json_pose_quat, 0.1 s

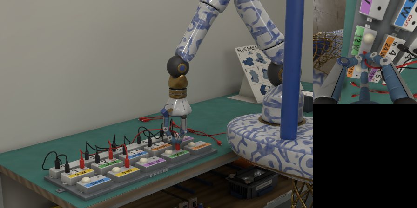R 277 294 73, 1 1 -100, 97 -24 1, 2, tips 0 -7 146, 9 4 147, -10 4 147. Base. Camera -844 1443 599, 71 -66 -24, -69 -73 -2
{"arm": {"position": [0.277, 0.294, 0.073], "rotation": [0.001, -0.788, -0.615, -0.006], "gripper": 0.002, "thumb": [0.000, -0.007, 0.146], "index": [0.009, 0.004, 0.147], "middle": [-0.010, 0.004, 0.147]}, "base": [0.000, 0.000, 0.000]}

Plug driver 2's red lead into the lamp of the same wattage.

{"arm": {"position": [0.275, 0.292, 0.062], "rotation": [0.002, -0.787, -0.616, 0.001], "gripper": 0.009, "thumb": [0.000, 0.007, 0.138], "index": [-0.015, -0.008, 0.131], "middle": [0.013, -0.007, 0.132]}}
